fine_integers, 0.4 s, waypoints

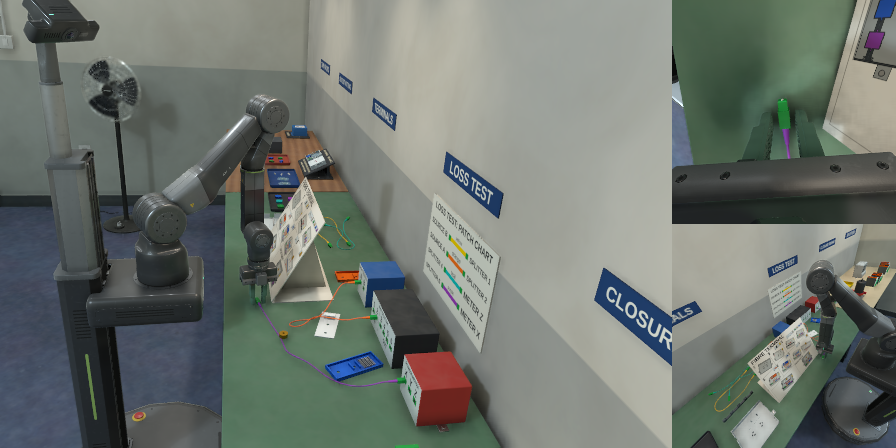R 339 58 13, -1 0 -100, 98 19 -1, 24. Base. Camera 222 -1448 923, 21 90 -39, 98 -21 6
33934,5770,1279,-20016,-24171,79,2372,0,0,0

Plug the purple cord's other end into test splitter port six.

33947,5767,1280,-20027,-24172,61,0,-9,4,-2
